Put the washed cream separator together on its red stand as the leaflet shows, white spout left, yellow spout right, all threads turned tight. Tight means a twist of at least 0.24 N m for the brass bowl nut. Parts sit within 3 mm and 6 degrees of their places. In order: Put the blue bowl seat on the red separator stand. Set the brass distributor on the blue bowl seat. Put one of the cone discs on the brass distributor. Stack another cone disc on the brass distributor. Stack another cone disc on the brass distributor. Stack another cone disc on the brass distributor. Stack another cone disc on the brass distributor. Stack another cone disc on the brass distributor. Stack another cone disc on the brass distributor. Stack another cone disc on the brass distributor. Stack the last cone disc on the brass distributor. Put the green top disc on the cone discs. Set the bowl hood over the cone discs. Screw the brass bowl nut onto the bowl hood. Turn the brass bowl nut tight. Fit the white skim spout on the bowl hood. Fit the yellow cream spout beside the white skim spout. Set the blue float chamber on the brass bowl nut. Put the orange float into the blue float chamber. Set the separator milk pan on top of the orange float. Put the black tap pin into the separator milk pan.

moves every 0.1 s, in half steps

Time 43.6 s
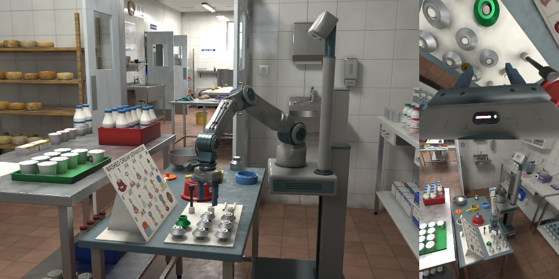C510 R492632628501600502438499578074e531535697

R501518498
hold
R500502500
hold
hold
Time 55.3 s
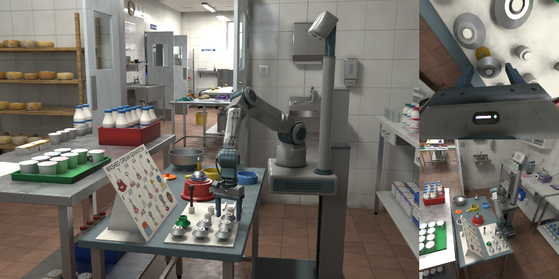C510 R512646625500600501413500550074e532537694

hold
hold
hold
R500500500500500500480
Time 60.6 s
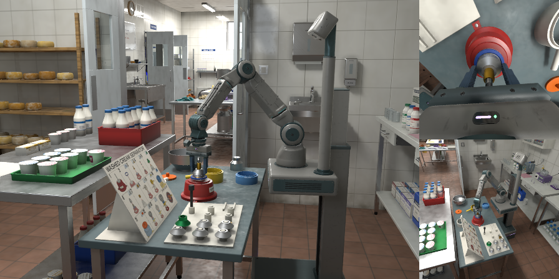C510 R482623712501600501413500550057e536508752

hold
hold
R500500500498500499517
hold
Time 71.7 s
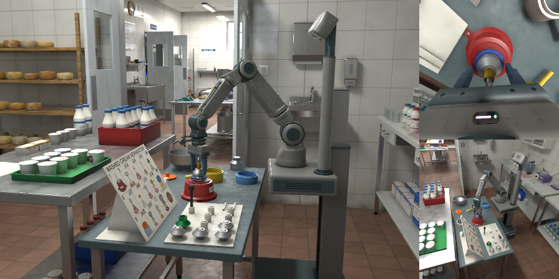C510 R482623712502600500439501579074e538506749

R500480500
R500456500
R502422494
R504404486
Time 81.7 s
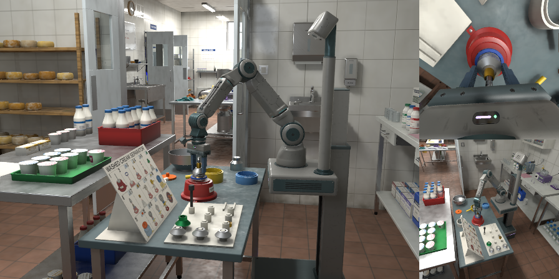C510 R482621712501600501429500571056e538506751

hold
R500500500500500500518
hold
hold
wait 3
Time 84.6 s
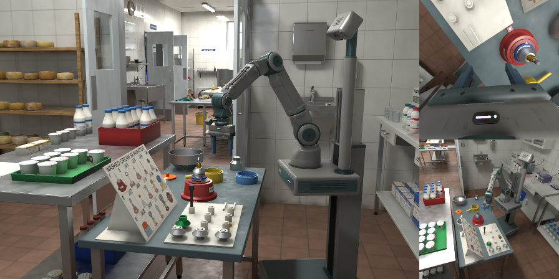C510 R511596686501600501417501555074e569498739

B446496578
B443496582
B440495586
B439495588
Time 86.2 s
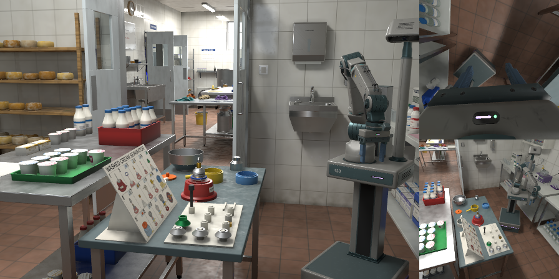C510 R658596654500600501402500480074e661498732

R496500499
B503499501
B513499495
B523499491
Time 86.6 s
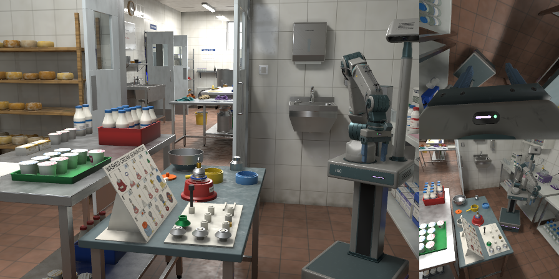C510 R658596653500600501402500480074e661498732

B533499488
B542499485
B550499480
R497502501 B557498474
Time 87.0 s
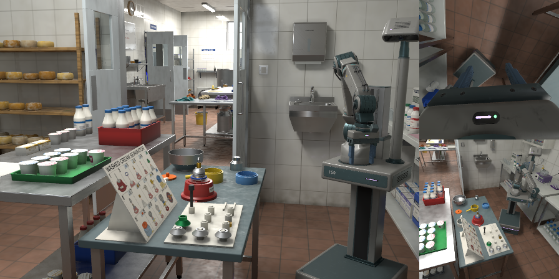C510 R641596644500600501401500485074e648498723

B563498469
R497500501 B568498466
B572498465
B575497463
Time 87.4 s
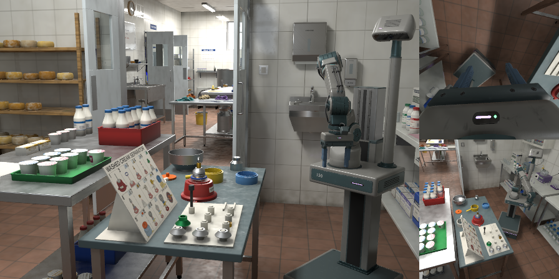C510 R614596633500600501400500493074e624498708

B576497461
B576497461
B574498463
B571498464
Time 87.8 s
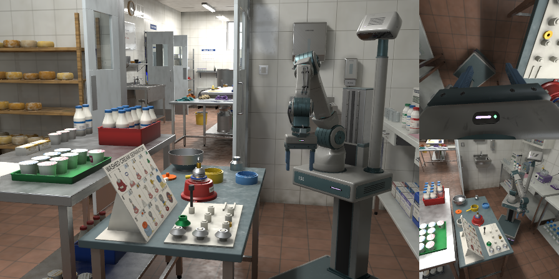C510 R572596620501600501400501506074e596498695

B567498466
B562498467
B556499472
B549499476
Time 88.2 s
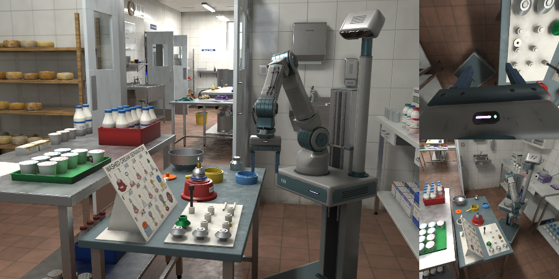C510 R540596614501600501401501515074e571498687

B541499480
B531499483
R502500501 B522500490
B512500496
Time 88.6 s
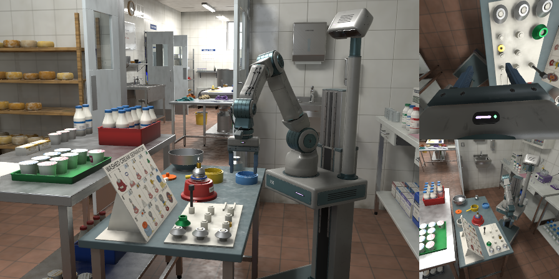C510 R523597612501600501402501520074e558498683

hold
hold
R502498501
hold
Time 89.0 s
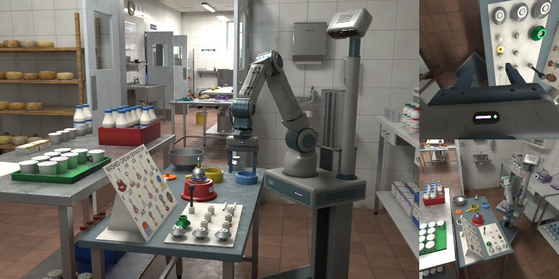C510 R523596611501600501402501520074e557498682

hold
R484508495500502500500 B500500500
R467516488500504500500
R444528480500510500500
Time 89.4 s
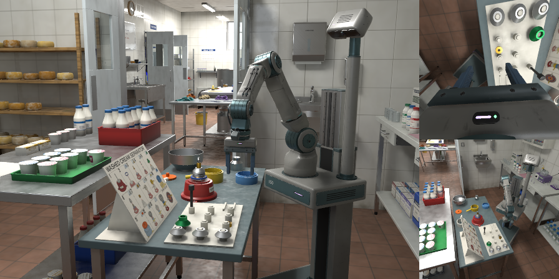C510 R521597611501600501402500521074e554500681

R431534474500518500500
R417542470500526500500
R408546468500532500500
R404548468499534502500
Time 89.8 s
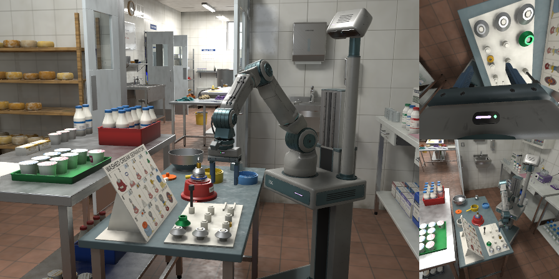C510 R504606605501600502407501536074e544510674

R405548466499534502500
R406548465499534502500
R406548465499534502500
R411546468499534502500
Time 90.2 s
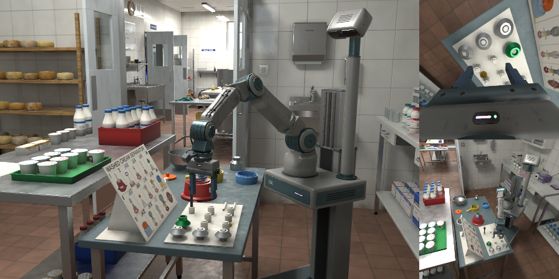C510 R486616599501600502418500557074e534524664

R417544470497532501500
R420550472497528501500
R425558475499524502500
R447556482499516502500
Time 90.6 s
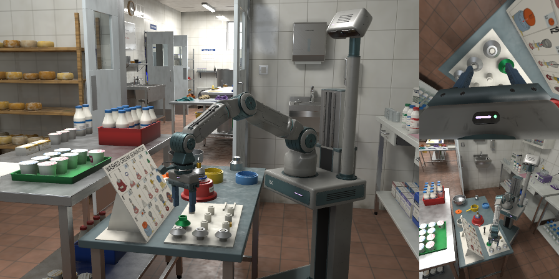C510 R470626593501600501431500572074e526542656

R472546489499508502500
R489528495
R496518499
R498508499500500500500
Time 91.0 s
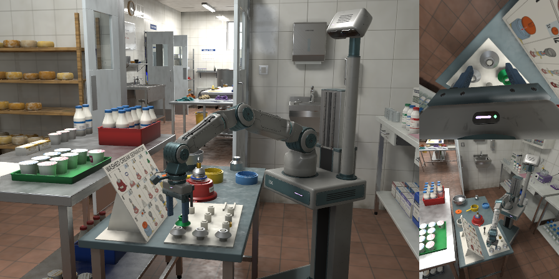C510 R466633592500600501434500575074e524550653

hold
R500500500
hold
hold
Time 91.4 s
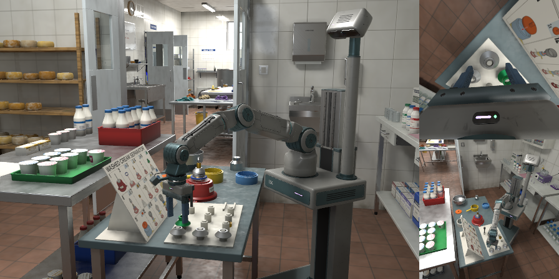C510 R466633592501600501434500575074e524550653

hold
R499520502
R501540503
R501556503502500501500
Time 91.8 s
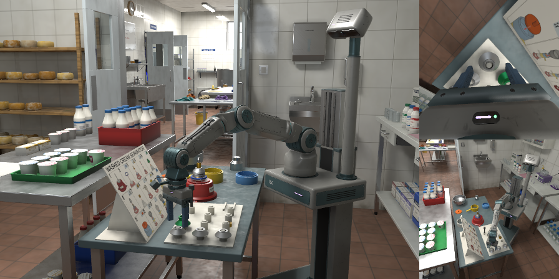C510 R466639592501600501434500575074e524552653

R500552500
R500540500
R500524500
hold
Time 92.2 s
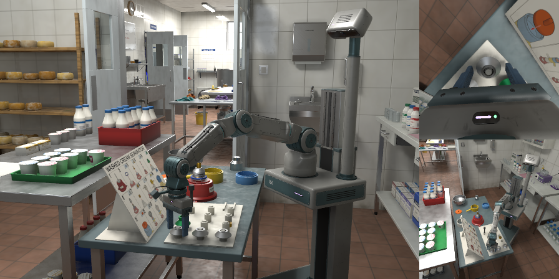C510 R466646592500600501434499575074e523556652

hold
hold
R500500500500500500480
hold
hold
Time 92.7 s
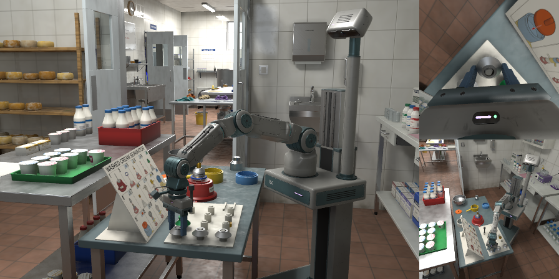C510 R466646592500600501434499575057e523556652

R500500500500500500496
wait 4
R500478500
R501454503
R503428514e501452524
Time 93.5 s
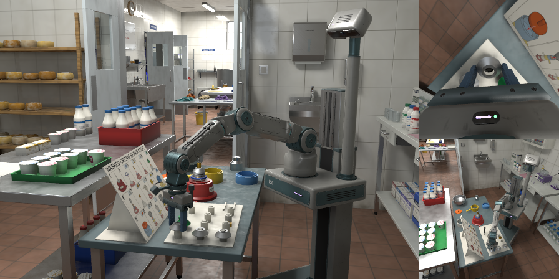C510 R466640593500600501434499575057e524554652

R505420532e501434539
R506420564e505410558
R511430589
R514446610
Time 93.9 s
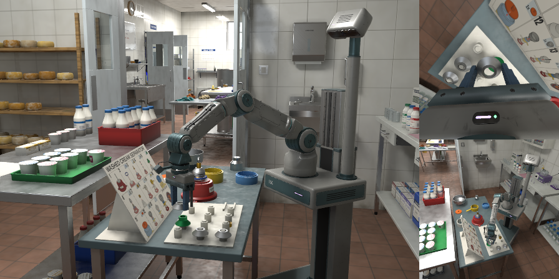C510 R468625606500600501434499575057e525537663

R515460615
R514466617
R514468617
R516468618
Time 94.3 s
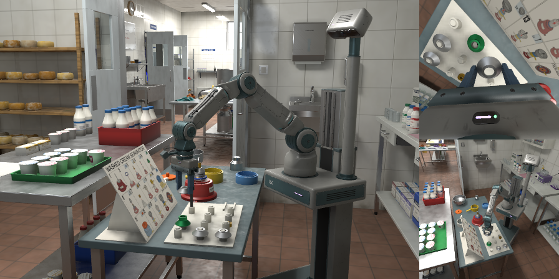C510 R471618629500600501434499575057e529521679

R516468618
R516466618
R514468617
R514468617
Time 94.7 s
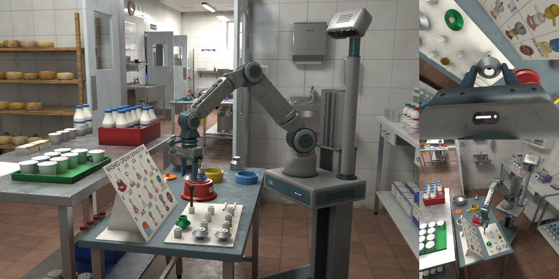C510 R474612650500600501434500575057e537509693

R514468617
R515468620e543464562
R516468618e544468557
R514468617e545472551
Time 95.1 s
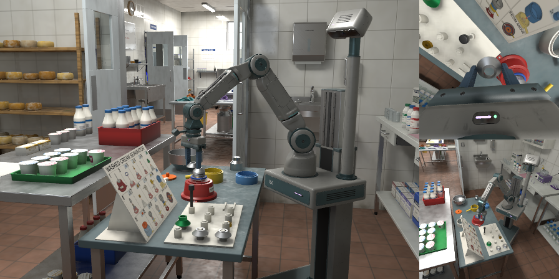C510 R478605676500600500434500575057e546501705

R514468617
R514470617
R514474617
R514488610
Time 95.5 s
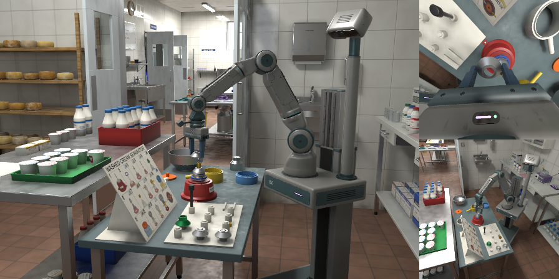C510 R481600699500600500434500575057e555497713

R513504597
R507524569
R505536539
R502534516
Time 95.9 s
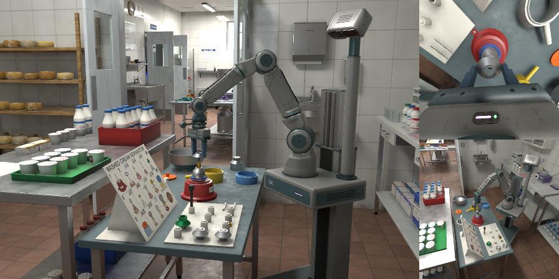C510 R483605712501600500434500575057e557496718

R499520504
R500508500
hold
hold
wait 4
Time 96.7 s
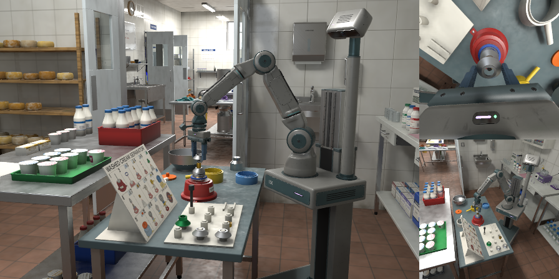C510 R483606712501600500434500575057e556497718

R500516500501500498500
R499532502
R497540501
R499536502
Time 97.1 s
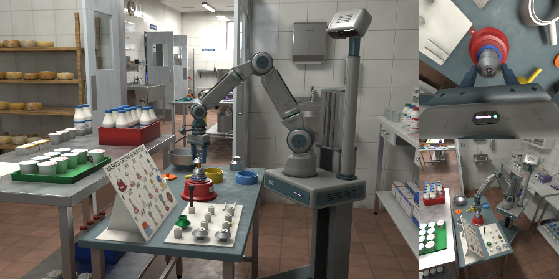C510 R483611712501600501434500575057e553499719

R500530500
R500524500
R500526500
R500528500
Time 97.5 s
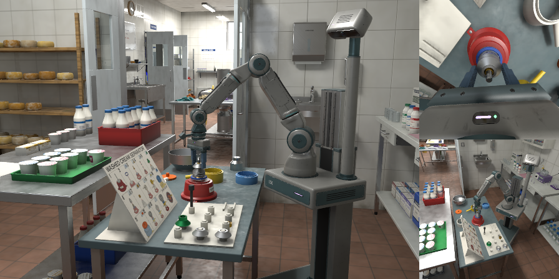C510 R483617712501600501434500575057e549501719

R500524500
R500514500
hold
hold
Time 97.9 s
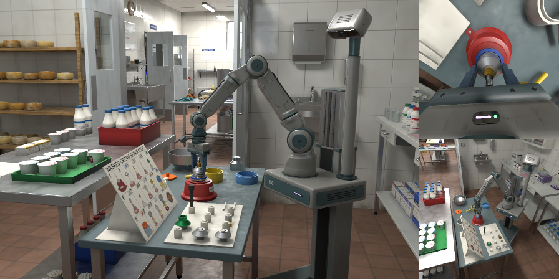C510 R483620712501600501434500575057e548502720

R500500500
hold
hold
R500500500500500500517
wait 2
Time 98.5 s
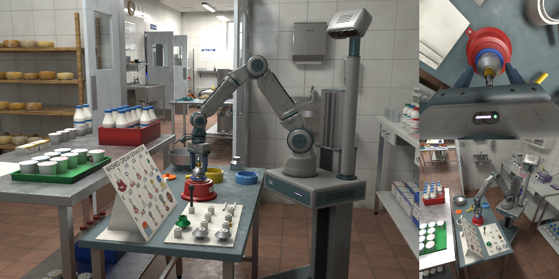C510 R483620712501600501434500575074e548502720

hold
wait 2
R500478500
R501458498
R498444492
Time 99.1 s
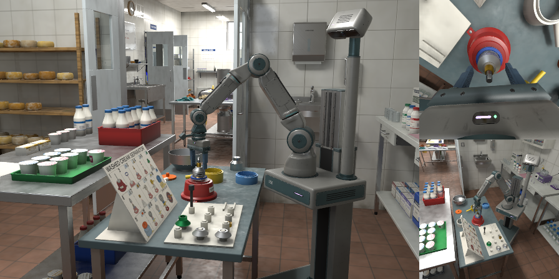C510 R483616712501600501434500575074e550500719

R497448479
R491462448
R487480417e489502476
R484500394
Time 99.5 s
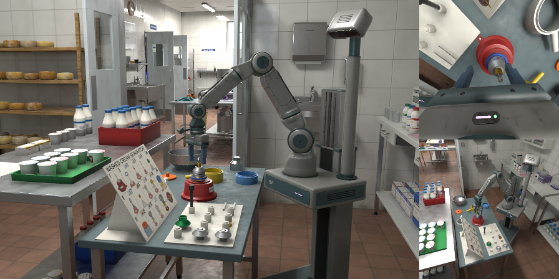C510 R481609700501600501434500575074e552499715

R480512384
R481518380
R482518378
R483518381
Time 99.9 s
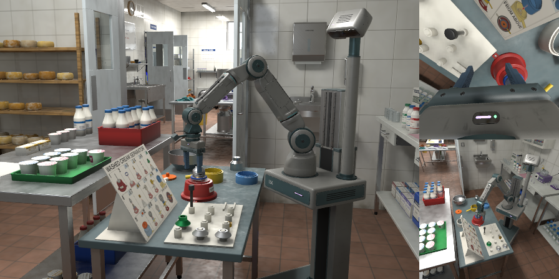C510 R476612676501600501434500575074e544503707

R485518380
R488520380
R494520379
R498520379
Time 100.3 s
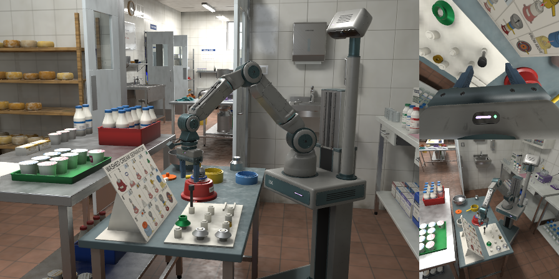C510 R474616652501600502434500575074e536509695

R504518378
R510520380
R514520380
R520520382499500502500e487540436
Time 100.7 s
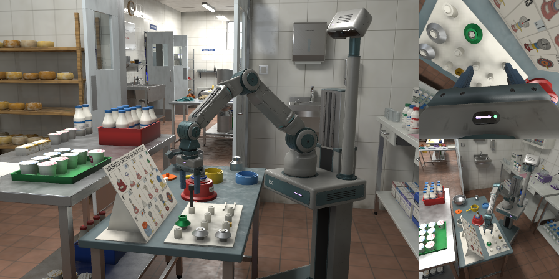C510 R476620628501600502434499575074e532517681

R525520382
R528522384
R531522384
R532524385497500501500
